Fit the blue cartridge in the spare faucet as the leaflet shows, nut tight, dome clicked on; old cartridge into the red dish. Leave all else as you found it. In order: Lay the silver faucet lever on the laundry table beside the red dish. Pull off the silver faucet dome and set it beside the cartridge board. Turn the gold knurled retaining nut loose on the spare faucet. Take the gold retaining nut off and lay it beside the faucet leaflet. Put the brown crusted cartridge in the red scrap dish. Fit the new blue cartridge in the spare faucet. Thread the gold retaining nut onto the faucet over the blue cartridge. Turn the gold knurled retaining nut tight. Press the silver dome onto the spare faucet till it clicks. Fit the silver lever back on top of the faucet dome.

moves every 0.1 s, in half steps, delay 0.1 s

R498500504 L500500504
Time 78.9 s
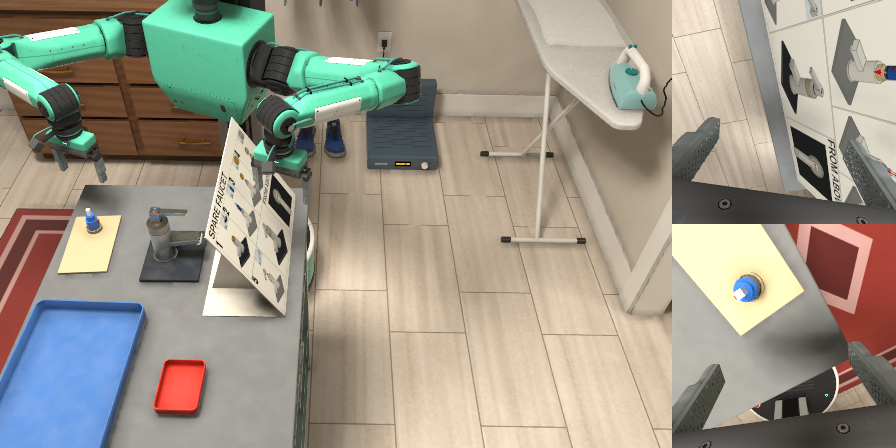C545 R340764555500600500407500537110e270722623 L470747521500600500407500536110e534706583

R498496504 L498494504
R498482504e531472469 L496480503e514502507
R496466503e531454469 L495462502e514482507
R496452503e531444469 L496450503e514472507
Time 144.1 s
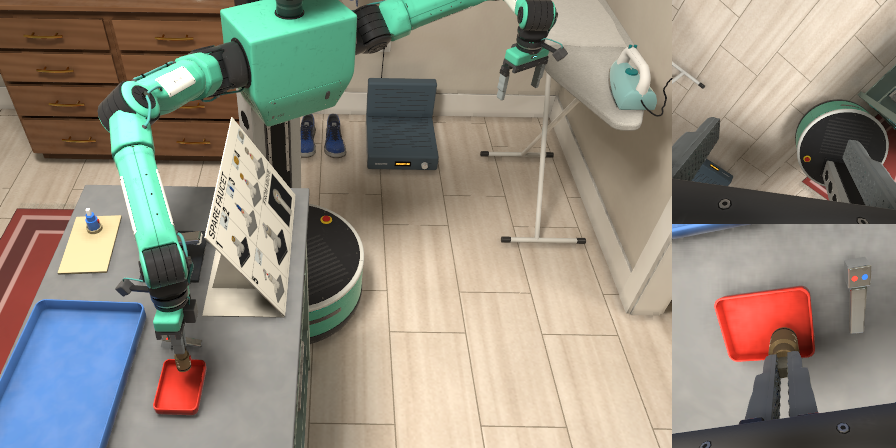C545 R422773430501599484500516599008e387691524 L622733611500600500414500449110e613695704

R491518500504500500500
R487532500509500500500e562528475
R489538499509500500500e578520478
R496532498e583510481
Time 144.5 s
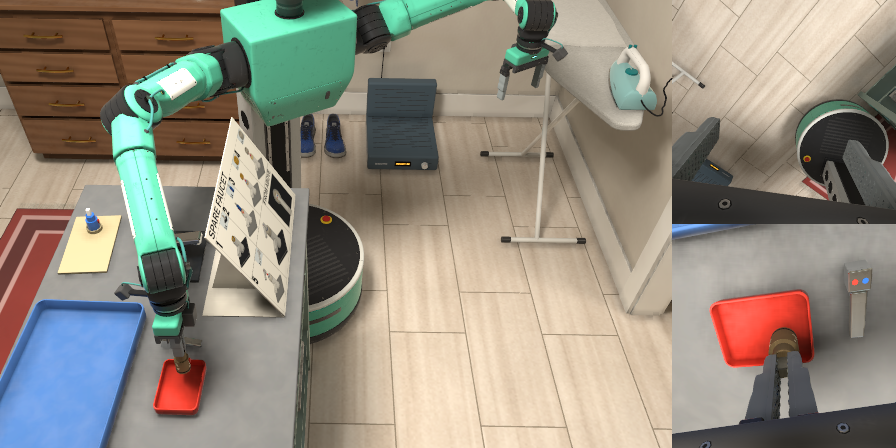C545 R420778430501599489500511599008e393693522 L622733611500600500414500449110e613694704

R497524501e579504485
R495516502e572504489
R495510502e556512490
R494510504e538518490
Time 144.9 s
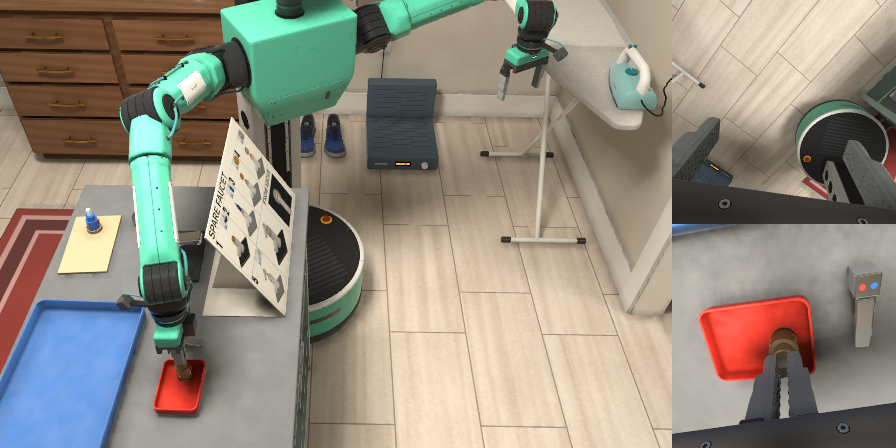C545 R420783429500599489499511599008e401691522 L623733611500600500414500449110e613695704

hold
hold
hold
hold
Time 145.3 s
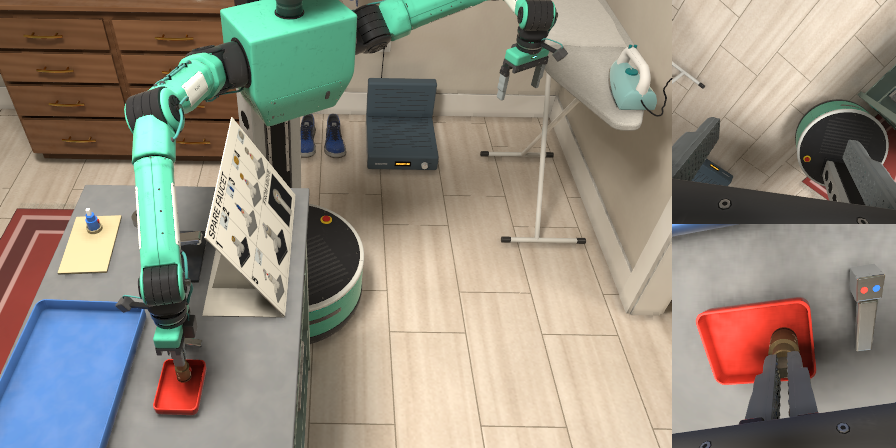C545 R420783430500599489499511599008e401691522 L623733611500600500414500449110e613694704

hold
R496502503498500499513
hold
hold
hold
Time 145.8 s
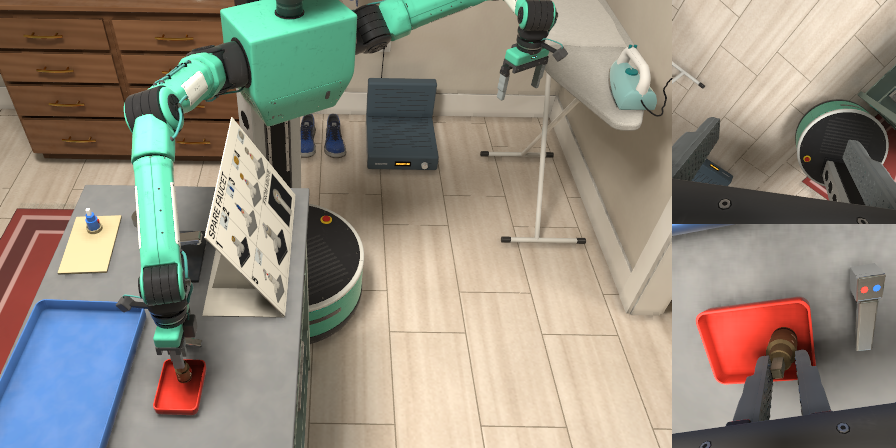C545 R420784430501599489499511599021e401691522 L623733611500600500414500449110e613694704

R497500501
R497494501
R496486503
R496474504e514508494
R492468507502500501507e503508499
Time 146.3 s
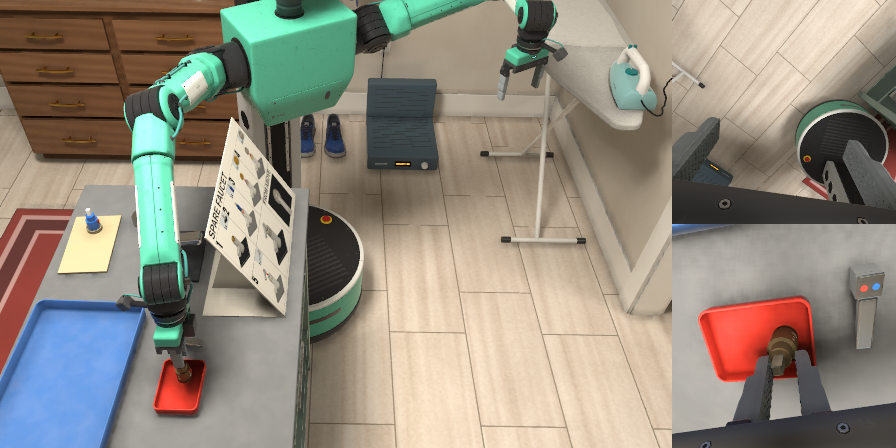C545 R420781429501599489499511599021e400690522 L623733611500600500414500449110e613694704

R472468520e479500503
R449472535e462482513
R427476553503500499500e450468524
R414482569
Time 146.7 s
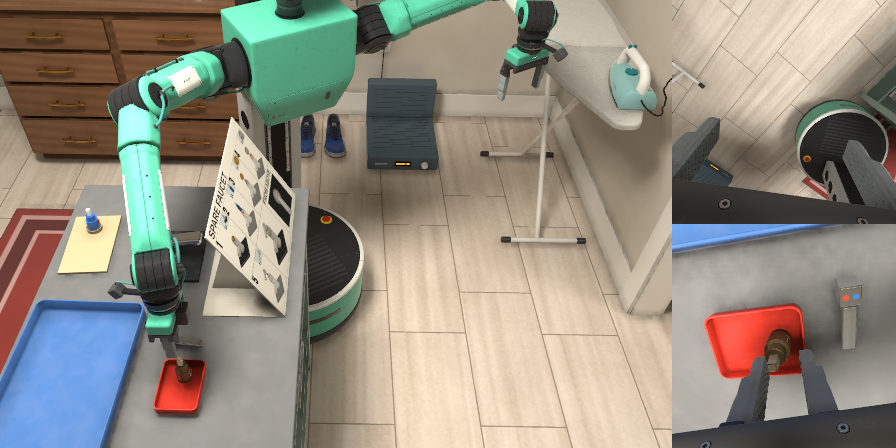C545 R414775434500599490499510599028e387684527 L623733611500600500414500449110e613694704

R411486576503498499500
R412488579504498502500
R413490582
R414492584504500502500
